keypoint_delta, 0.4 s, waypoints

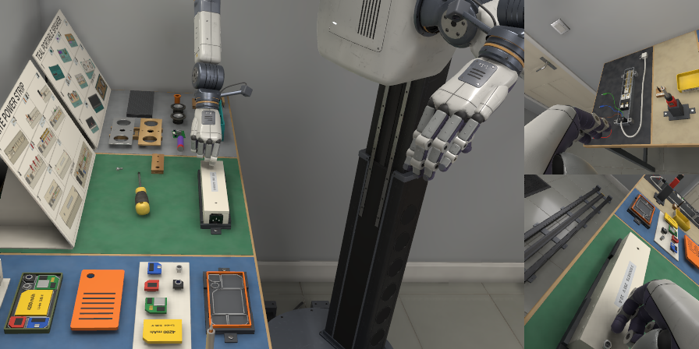R -55 798 1453, 0 100 0, 11 0 -99, 9, tips 17 30 106, 18 64 108, 6 43 74, -9 40 66, -21 39 59. L 284 380 771, 0 100 0, 78 0 62, 96, tips 15 12 123, 21 -106 124, 4 -106 125, -13 -107 122, -28 -104 102. Base. Camera 846, 5 49 87, 100 -10 0

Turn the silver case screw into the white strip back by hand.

R500503501501500496500500504t500502500i500497500m500501500l500500500 L500500500 B500500500
